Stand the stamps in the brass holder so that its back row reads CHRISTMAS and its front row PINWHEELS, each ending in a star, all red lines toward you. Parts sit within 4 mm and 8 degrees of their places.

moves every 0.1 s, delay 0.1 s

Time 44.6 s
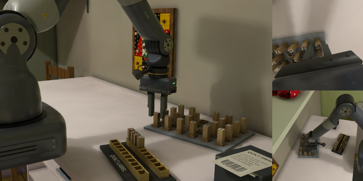C512 R519577505499600500418500557032e482451471

hold
hold
hold
hold
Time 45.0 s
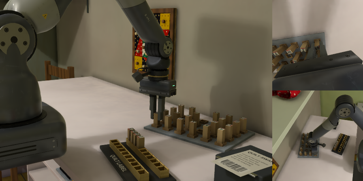C512 R519578505499600500418500557015e482451471

R500499499500501500500
R500499499500508500500
R500498499500513500500
R500493499500510499500
R499487499
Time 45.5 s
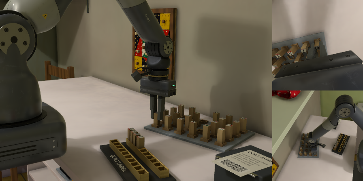C512 R519577505500600500426500567015e482450471

R499478499
R500472498
R499471493500497501500
R497474487500493501500
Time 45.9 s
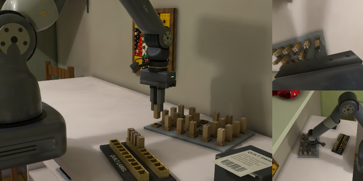C512 R519568504500600500426500567015e478444466

R495482476500487500500
R493491465500482500500
R491497452500476500500
R489500442500471500500
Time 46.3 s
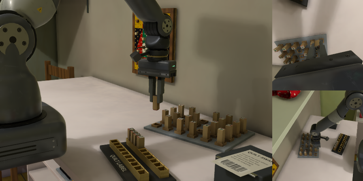C512 R516561489500600500410500544015e475437457

R487502436500469500500
R487503434500469500500
R487503434500469500500
R488503439500469500500
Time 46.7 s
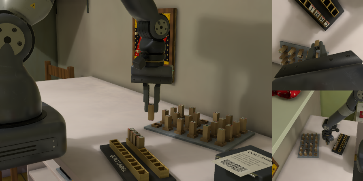C512 R511563465500600501400500506015e473431443

R489504447499472499500
R492504458499478499500
R495502472499484500500
R497501483500490500500
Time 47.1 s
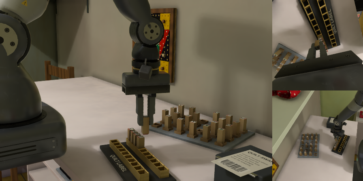C512 R507564445500600501405500469015e473429434

R498501492500495500500
hold
hold
hold
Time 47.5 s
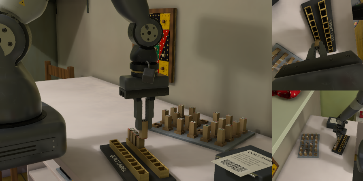C512 R506564442500600501407500463015e473429433

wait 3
R500500500
hold
hold
R500506500
R500513499
R500517499
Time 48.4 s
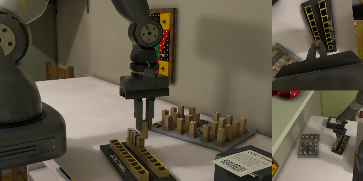C512 R506566442500600501407500463015e476431434

R500517499
R500513500
R500509500
R499508500
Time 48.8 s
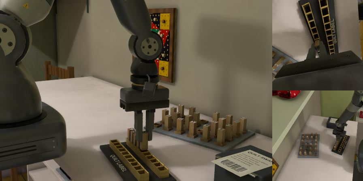C512 R507573442500600501407500463015e482434435

R499508500
R499508500
R500507499
hold
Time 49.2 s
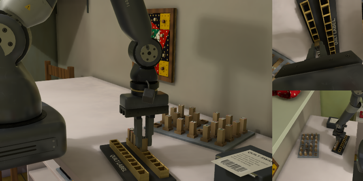C512 R507577442500600501407500463015e485437436

hold
R499500500
hold
hold
hold
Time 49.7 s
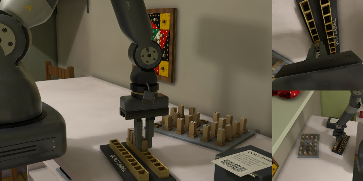C512 R507577442500600501407500463015e485437436

R500500499500500500517
hold
hold
R499500500
hold
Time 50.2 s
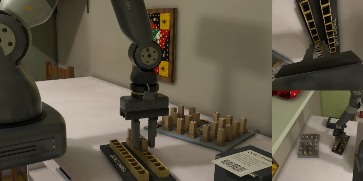C512 R507577442500600501407500463032e485437436

hold
R500496500
R500490500
R501484502
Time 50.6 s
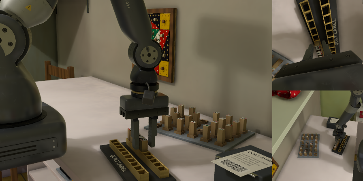C512 R507575442500600501407500463032e484436436

R502479505500499500500
R505481513500498500500
R508488523500496500500
R513496534500494500500
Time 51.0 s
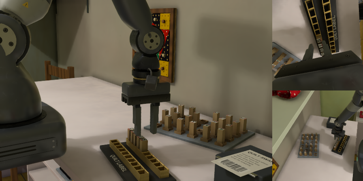C512 R509568449500600500409500459032e477432438

R517499545500492500500
R520500554500491500500
R521500558500491500500
R522500559500491500500
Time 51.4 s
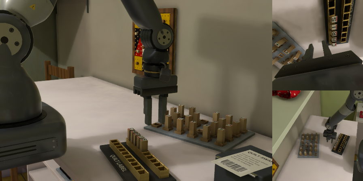C512 R518568473500600499415500447032e480437450

R521501556501492500500
R519501551501492500500
R516500542501493500500
R511499530501495500500
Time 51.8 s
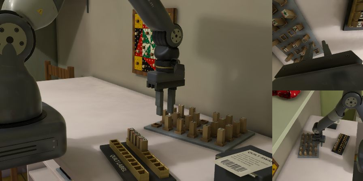C512 R525568491499600500421499439032e482444461

R507500519501497500500
R504500509500498500500
hold
hold
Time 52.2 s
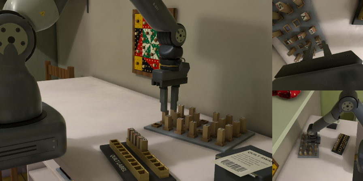C512 R527568497499600499423499436032e483447464

hold
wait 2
R499499498
hold
hold
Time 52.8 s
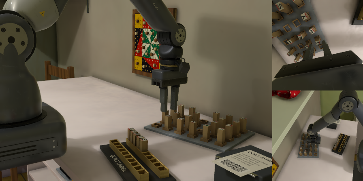C512 R527568497499600500423499436032e483446463

hold
R499506499
R498513500
R498517500
R499517499500499499500
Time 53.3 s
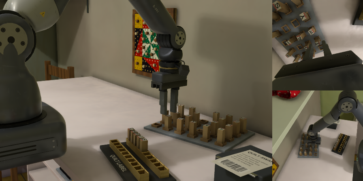C512 R527572497499600500423499436032e485449465

R500514499
R500509499501500500468
hold
hold
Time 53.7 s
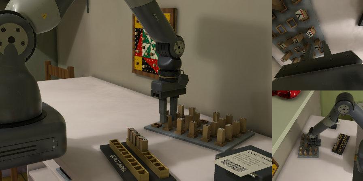C512 R527578497500600500423500436026e487452466

hold
hold
hold
R499499499500499500500
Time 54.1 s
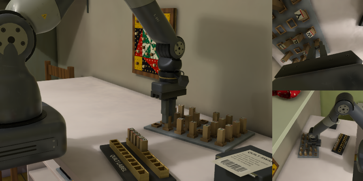C512 R527578497500600500423500436015e487451466

R499499499500492500500
R499498499500487500500
R500493499500490500500
R500487499
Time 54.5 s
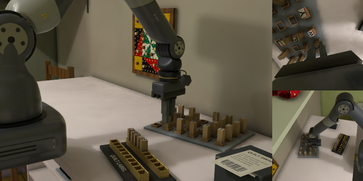C512 R527576497500600500433500426015e486451466

R499478499
R499472498
R498471495500501500500
R496474488500503500500
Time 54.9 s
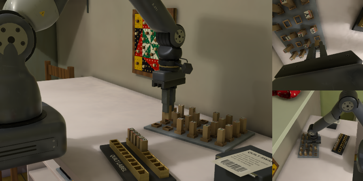C512 R527566496500600500432500426015e482444462

R493482477500505500500
R490491466500507500500
R486498454500510500500
R483500445500512500500
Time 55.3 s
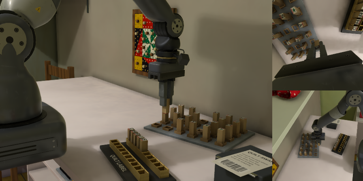C512 R522562482500600500425500434015e478437453

R481501439500512500500
R480502437500512500500
R480504437499513500500
R482504441499513500500
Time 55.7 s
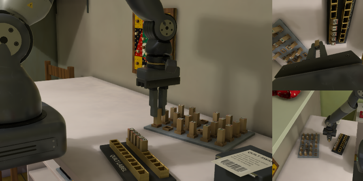C512 R514563456500600501414501450015e475431440

R485504451499511500500
R488503461500508500500
R492502473500506500500
R495501483499504500500
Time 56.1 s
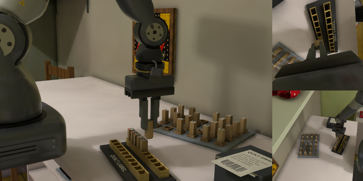C512 R509564438500600501408501462015e474429431

R498501493
hold
hold
hold
hold
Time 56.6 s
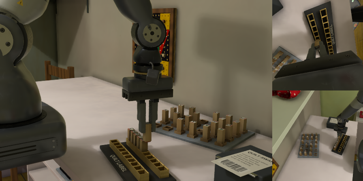C512 R508565437500600500407500463015e474429431

hold
R500500500
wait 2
R500506500
R500513499
R500517499
R500517500
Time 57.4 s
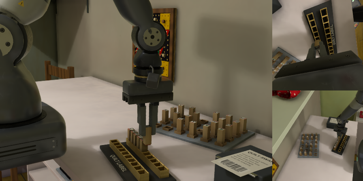C512 R509568437500600500407500463015e479432432

R500513500
R499509500
R499508499
R500508500
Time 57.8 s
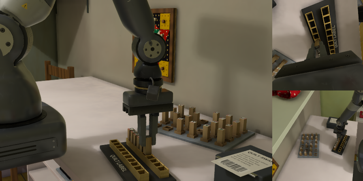C512 R508574437500600500407500463015e484435432

R500508500
R499507500
hold
hold
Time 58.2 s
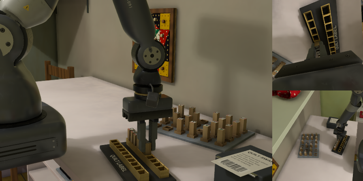C512 R508577437500600500407500463015e486437433

R500501500500500500517
hold
hold
hold
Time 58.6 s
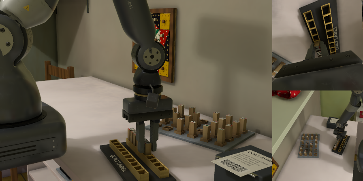C512 R509577437500600500407500463032e487437433

R499498499
R500493499
R500487500
R503481502500502500500
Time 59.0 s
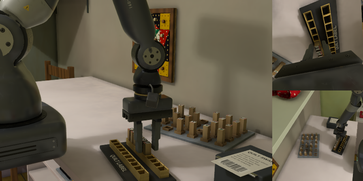C512 R509575437500600500407500463032e484435433

R507479505500505500500
R515484510500509500500
R524492516500514500500
R534498523500519500500
